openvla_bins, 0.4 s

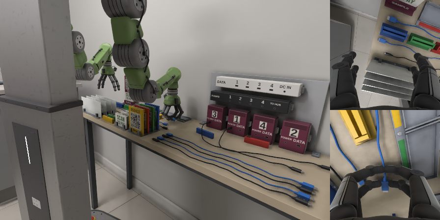R 40 57 1155, -1 97 25, 87 -11 48, 0, tips 18 -6 129, 18 4 129, -18 14 129, -18 -14 130. L -394 -155 1402, -2 96 28, 89 15 -43, 126, tips 18 74 147, 18 -74 147, -18 -74 147, -18 74 147. Base. Camera 367, 2 -97 -26

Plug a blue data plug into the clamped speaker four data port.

166 95 74 130 85 117 0 128 128 128 128 128 128 128 128 128 128 129 127 128 128 128 128 128 128 255 128 128 128 128 128 128 128 128 128 128 128 128 128 128 128
